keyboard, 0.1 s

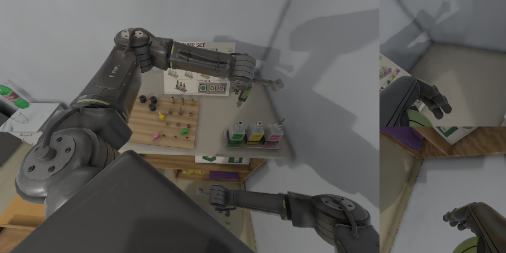R 193 729 52, 23 75 -62, 59 40 70, 96, tips 15 -12 123, 21 106 124, 4 106 125, -13 107 122, -28 104 102. L 216 408 437, 4 100 1, -50 3 -86, 25, tips 15 -26 125, 24 -67 126, 7 -67 125, -10 -40 66, -21 -39 59. Base. Head 37 53. Camera 1416, 0 80 60, 100 0 0

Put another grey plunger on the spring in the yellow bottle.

L> a25 f6 w10 x1
